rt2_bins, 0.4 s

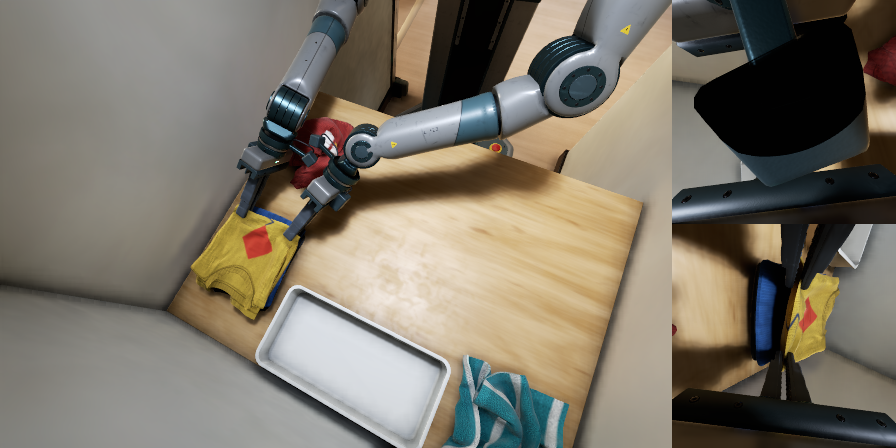R 601 -408 74, 70 -34 -63, 64 -10 76, 8. L 621 -280 74, 64 -49 -59, -64 10 -76, 8. Camera 789 -23 812, -27 -21 -94, -31 94 -12

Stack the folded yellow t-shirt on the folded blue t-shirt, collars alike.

0 122 129 123 128 128 128 239 122 129 123 128 128 128 240
